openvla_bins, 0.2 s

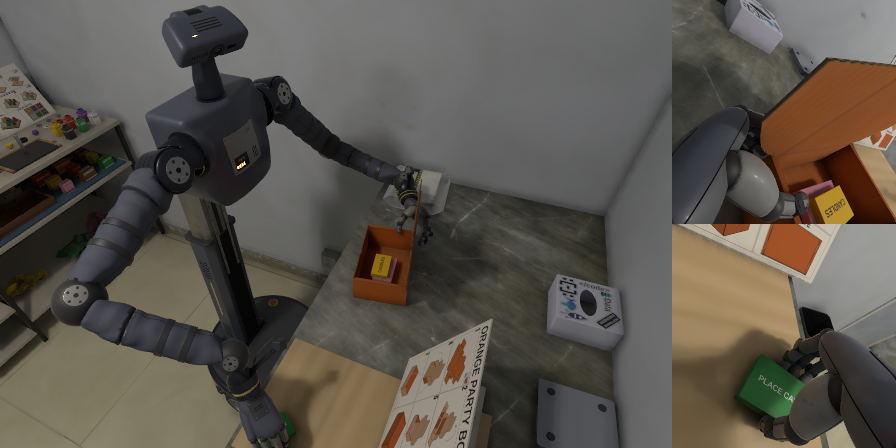R -137 470 909, 4 74 67, 58 53 -62, 53, tips 15 10 125, 21 78 126, 4 78 125, -12 76 122, -27 75 109. L 238 33 1286, -47 76 -45, -88 -39 26, 59, tips 16 -10 124, 21 -83 125, 4 -84 126, -13 -84 121, -28 -86 109. Base. Camera 1875, -3 -74 -67

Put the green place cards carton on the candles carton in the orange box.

129 112 116 128 128 128 94 129 134 126 128 125 127 128 127 128 128 127 128 128 128 128 128 128 128 128 128 128 149 128 128 128 128 128 128 128 128 128 128 128 128 128 128 128 128 128 128
